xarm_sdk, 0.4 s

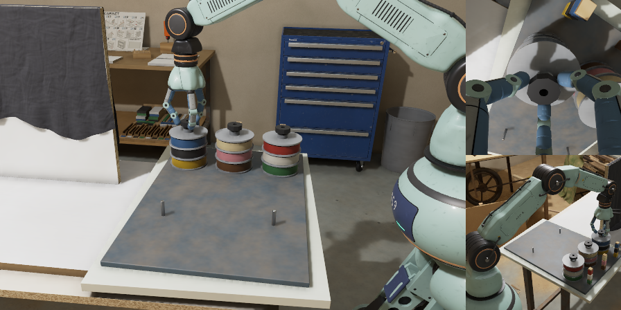R 602 -193 189, 0 0 -100, -99 10 0, 39, tips 0 -27 147, 24 14 147, -23 15 147. Base. Camera 411 840 554, 6 -91 -41, -100 -7 2
arm.set_servo_cartesian([601.6, -192.7, 189.0, 179.8, 0.2, -95.9])
arm.set_gripper_position(233)
arm.move_thumb(0.0, -27.1, 146.5)
arm.move_index(23.9, 14.0, 147.3)
arm.move_middle(-23.5, 14.9, 146.6)
base.move(0.0, 0.0, 0.0)

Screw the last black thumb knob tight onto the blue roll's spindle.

arm.set_servo_cartesian([600.9, -192.4, 189.0, 179.8, 0.2, -83.8])
arm.set_gripper_position(252)
arm.move_thumb(0.0, -28.9, 146.6)
arm.move_index(25.9, 15.0, 147.3)
arm.move_middle(-25.2, 15.3, 146.7)
